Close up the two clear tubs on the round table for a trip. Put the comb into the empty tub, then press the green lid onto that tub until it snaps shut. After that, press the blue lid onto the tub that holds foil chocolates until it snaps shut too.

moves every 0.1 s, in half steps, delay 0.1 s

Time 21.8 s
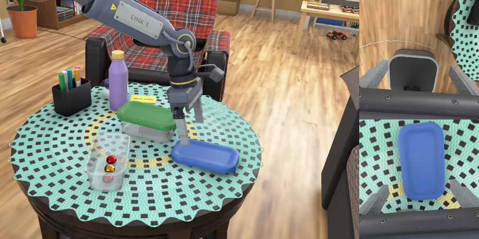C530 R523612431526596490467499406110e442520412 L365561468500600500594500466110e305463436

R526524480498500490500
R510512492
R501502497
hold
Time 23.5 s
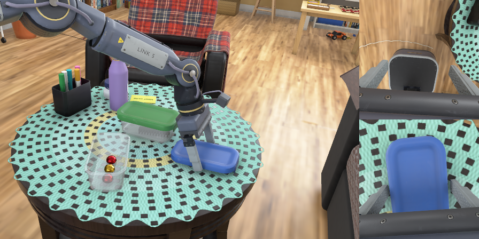C530 R530625426533593487466500406110e445535409 L365561468500600500594500466110e305463436

hold
hold
hold
R496484491
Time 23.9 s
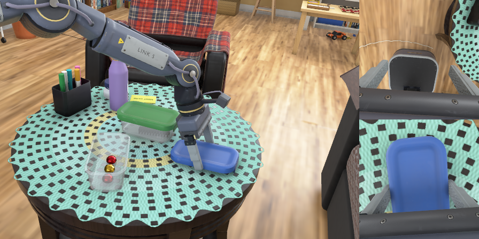C530 R530626426533593487466500406097e445535409 L365561468500600500594500466110e305463436

R489464479
R478450462502508499500
R464446444504522500500
R453450435505532502500
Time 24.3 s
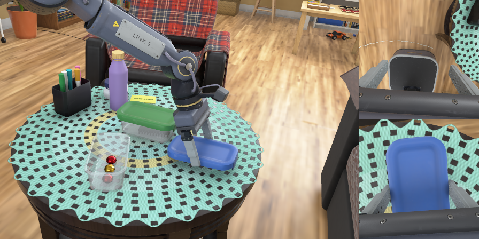C530 R527618420533593487461501408097e444524410 L365561468500600500594500466110e305463436

R449458439505536502500
R446466449505536502500
R443470452505538502500
R440472460505538502500
